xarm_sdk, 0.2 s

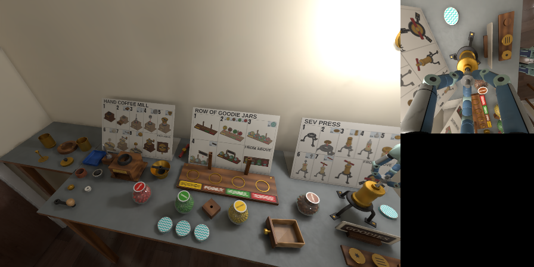R 509 -324 230, 0 1 -100, -70 72 1, 21, tips 0 -17 146, 16 9 146, -18 10 145. Base. Camera 55 226 707, 76 15 -64, 19 -98 0
arm.set_servo_cartesian([509.4, -323.6, 230.5, 179.7, 0.1, -135.7])
arm.set_gripper_position(127)
arm.move_thumb(0.0, -17.0, 145.8)
arm.move_index(16.1, 9.5, 145.7)
arm.move_middle(-17.6, 10.1, 145.3)
base.move(0.0, 0.0, 0.0)

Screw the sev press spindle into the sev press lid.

arm.set_servo_cartesian([509.3, -323.7, 229.0, 179.7, -0.4, -154.5])
arm.set_gripper_position(40)
arm.move_thumb(0.0, 2.5, 134.9)
arm.move_index(-8.8, -5.3, 129.8)
arm.move_middle(6.3, -3.7, 130.4)
base.move(-0.1, -0.1, 0.0)
